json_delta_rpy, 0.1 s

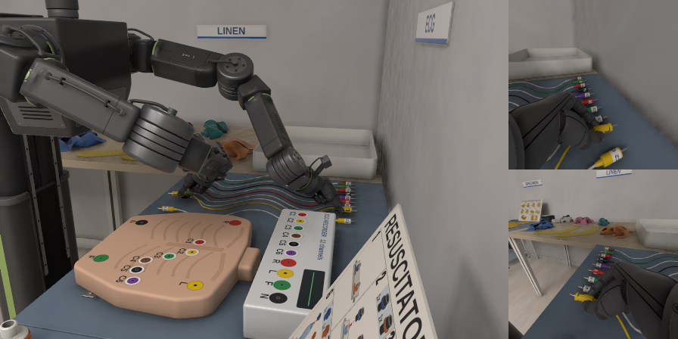R 243 146 30, -66 0 -75, 0 100 0, 2, tips 13 28 104, 13 49 105, 5 37 54, -8 34 49, -18 33 44. L 662 140 28, 66 -1 -75, -1 -100 0, 2, tips 13 -28 105, 13 -49 106, 5 -37 54, -8 -34 49, -18 -33 44. Base. Camera 653 -850 431, -20 93 -30, 98 21 0

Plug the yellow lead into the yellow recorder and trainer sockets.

{"right": {"position": {"x": 10.9, "y": -13.3, "z": 15.8}, "rotation": {"roll": -0.3, "pitch": -2.4, "yaw": -0.3}, "grip": 0.00, "ring": {"ring_x": 0.1, "ring_y": 1.1, "ring_z": 0.8}}, "left": {"position": {"x": -3.3, "y": -6.4, "z": 14.1}, "rotation": {"roll": -3.8, "pitch": 1.1, "yaw": 3.8}, "grip": 0.00}}
